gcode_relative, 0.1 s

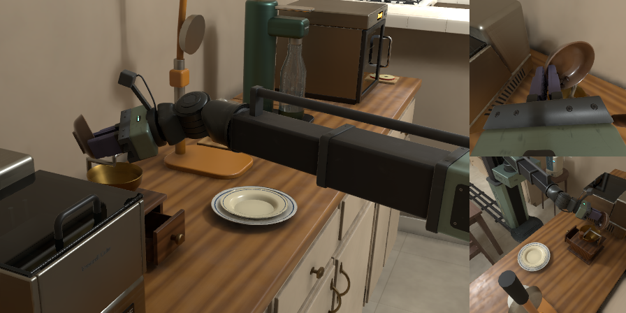R 888 -97 231, 85 42 -32, 50 -84 23, 7. Camera 248 730 627, 38 -84 -38, -91 -42 2

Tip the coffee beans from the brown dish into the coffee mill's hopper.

G91 G1 X-0.7 Y-0.6 Z2.9 A4.6 B1.3 C-1.7 S5.4
